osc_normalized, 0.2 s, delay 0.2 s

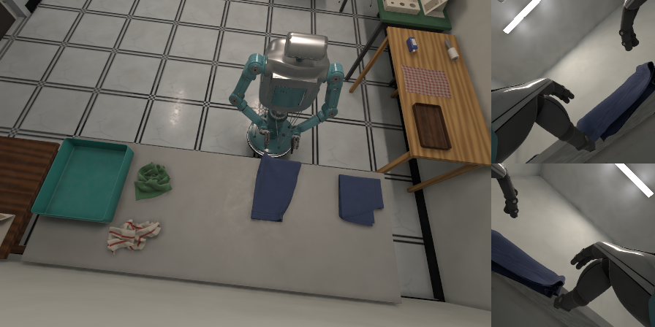R 423 -103 784, 98 7 -16, 16 2 99, 73, tips 15 3 125, 21 91 126, 4 91 125. L 430 88 774, 99 -9 -12, -12 1 -99, 90, tips 15 6 124, 21 -100 126, 4 -99 126. Base. Camera 1170 -263 2195, -39 2 -92, -9 99 6

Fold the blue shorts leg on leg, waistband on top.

[0.024, -0.004, -0.005, 0.000, -0.012, 0.021, -0.56, 0.000, 0.000, 0.000, 0.000, 0.000, 0.000, 0.000, 0.000, 0.000, 0.062, -0.030, -0.015, 0.000, -0.038, -0.037, -1.00, 0.000, 0.007, -0.003, 0.000, -0.008, -0.003, 0.000, -0.013, -0.001, 0.000, 0.000, 0.000]
